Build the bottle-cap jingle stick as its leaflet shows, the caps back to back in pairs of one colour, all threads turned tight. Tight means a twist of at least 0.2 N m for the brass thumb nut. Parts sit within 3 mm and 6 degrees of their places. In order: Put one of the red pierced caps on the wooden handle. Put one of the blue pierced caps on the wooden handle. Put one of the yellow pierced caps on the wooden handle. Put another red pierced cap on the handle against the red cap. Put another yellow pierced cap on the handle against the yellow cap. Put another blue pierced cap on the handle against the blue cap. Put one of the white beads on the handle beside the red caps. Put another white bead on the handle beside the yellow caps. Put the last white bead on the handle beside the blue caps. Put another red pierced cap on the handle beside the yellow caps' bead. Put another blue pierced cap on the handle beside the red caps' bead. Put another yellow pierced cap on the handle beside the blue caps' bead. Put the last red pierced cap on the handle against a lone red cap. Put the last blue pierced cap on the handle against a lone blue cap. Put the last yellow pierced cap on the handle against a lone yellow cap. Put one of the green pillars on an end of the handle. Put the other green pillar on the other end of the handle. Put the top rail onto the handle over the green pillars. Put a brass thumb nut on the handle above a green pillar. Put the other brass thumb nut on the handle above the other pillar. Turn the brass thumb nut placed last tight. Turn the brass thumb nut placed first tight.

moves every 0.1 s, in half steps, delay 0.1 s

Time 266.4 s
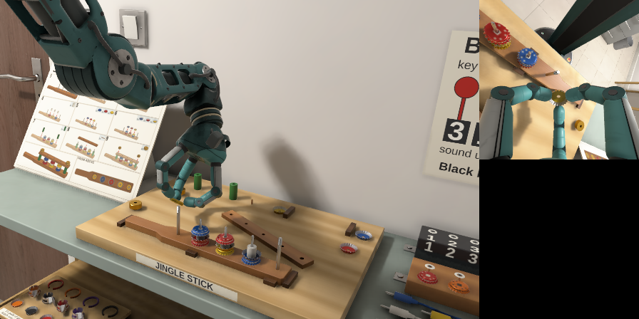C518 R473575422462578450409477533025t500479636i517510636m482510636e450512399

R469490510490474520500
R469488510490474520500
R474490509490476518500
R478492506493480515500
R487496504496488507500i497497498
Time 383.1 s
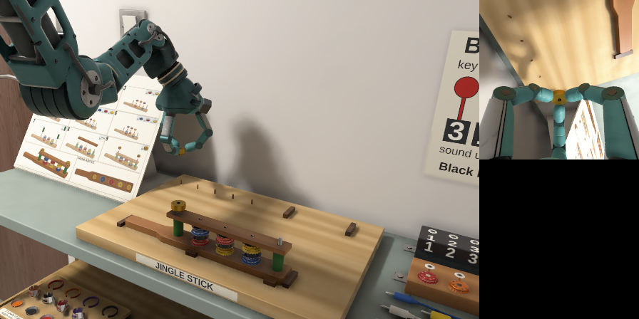C518 R471563463500600500402500482020t500481636i517510636m485508636e438517397

R500462500i494495496m505499497e500458500
R500472500i494495496m505499497e500460498
R500486498i494495496m505499498e500476498
Ri494495496m505499498
R500500500i494495496m504499498
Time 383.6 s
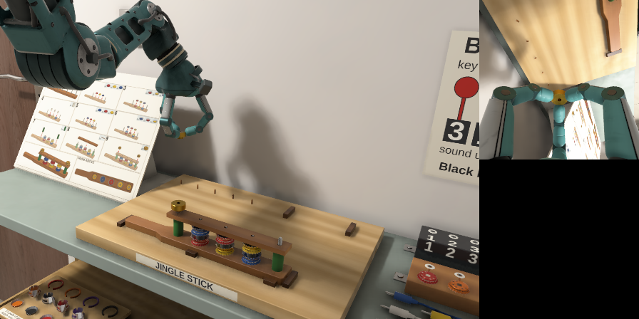C518 R471556463500600500402500482020t500481636i517510636m485508636e438510396

Ri494495496m504499498
Ri494495496m504499498
Ri494495496m504499498
Ri494495496m504499498 B493500500
Ri494495496m504500498 B479500500
Ri494494496m504500498 B465500500
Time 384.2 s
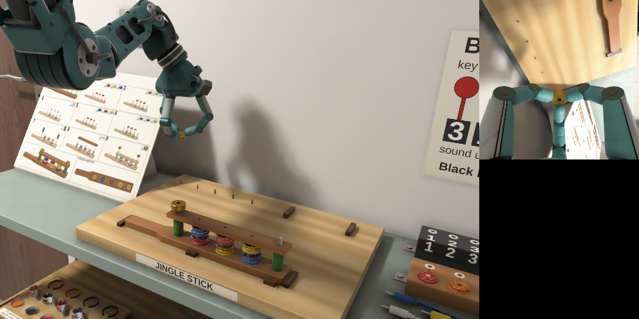C518 R471557462500600500402500482020t500481636i517510636m485508636e436510393

Ri494494496m504500498 B461500500
Ri494494496m504500498 B469500501
Ri494494496m504500498 B485500501
Ri494494496m504500498
Ri494494496m504500498
